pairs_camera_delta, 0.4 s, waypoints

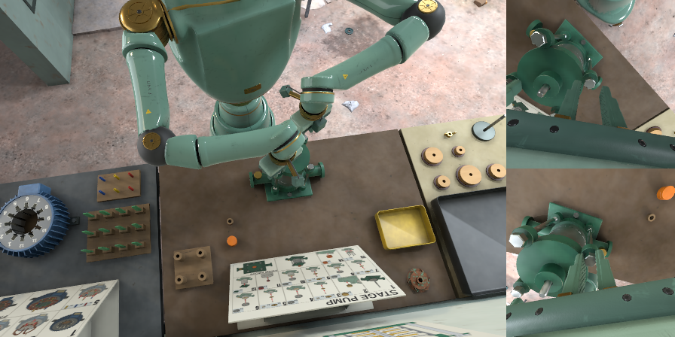R 72 7 922, 0 35 94, -78 59 -22, 16. L 153 -107 934, 2 35 94, 78 -59 21, 29. Base. Camera 1078, -2 -36 -93

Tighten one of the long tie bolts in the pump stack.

R: position x=+1 y=+0 z=+0 grip=-16 | L: position x=+1 y=+10 z=+24 rotation rx=-0.1 ry=-0.2 rz=-0.3 | base forward=+0 left=+0 turn_left=+0.1
